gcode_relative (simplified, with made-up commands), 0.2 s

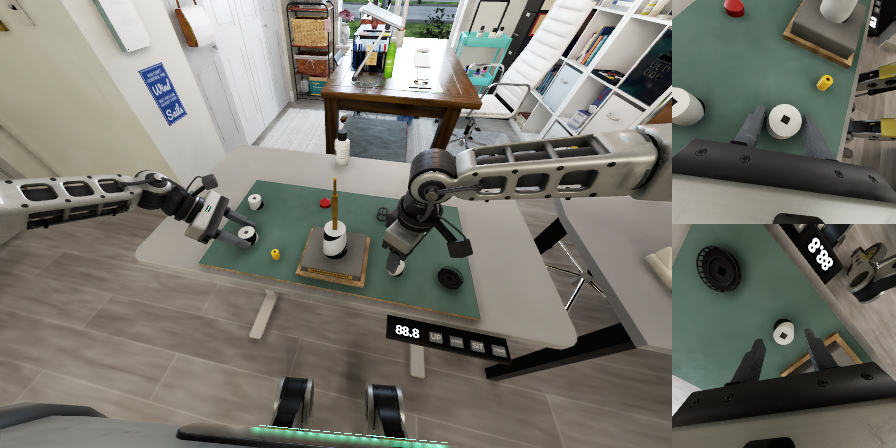R 384 -113 66, 0 0 -100, -77 64 0, 55. L 450 250 30, 7 -71 -71, -100 -9 0, 50. Base. Head 4 49. Camera 118 5 470, 65 4 -75, 7 -100 0

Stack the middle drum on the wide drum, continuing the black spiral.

T2 G91 G1 X0.0 Y0.0 Z0.0 A0.0 B0.0 C0.0 S47.7
